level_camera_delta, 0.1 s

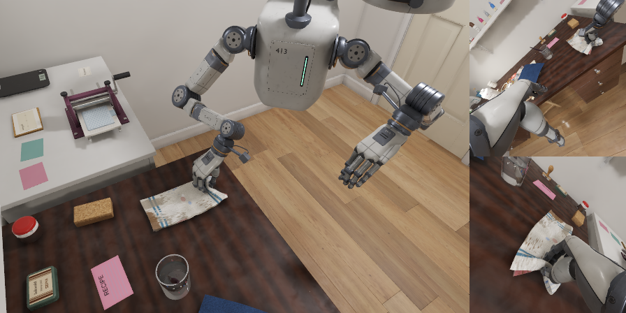R -81 808 658, 0 100 -1, -85 -1 -53, 4, tips 15 39 124, 21 59 125, 4 57 125, -13 52 122, -27 53 109. L 336 590 544, 1 100 0, 87 -1 49, 96, tips 15 12 123, 21 -106 124, 4 -106 125, -13 -107 122, -28 -104 102. Camera 826, 1 71 71, 100 -1 0

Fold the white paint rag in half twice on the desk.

R501500501501500499496t503528487i499485494m501491497r500500500l500500501 L500500500
